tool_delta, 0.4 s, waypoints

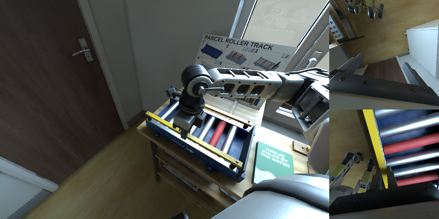R 74 357 253, 1 100 0, 59 0 81, 15. L -428 107 84, 0 100 0, -92 0 -39, 110. Base. Head -23 44. Camera 447, 0 69 72, 100 0 0

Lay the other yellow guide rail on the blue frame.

R500500502500500500485 L500500500 B500500500
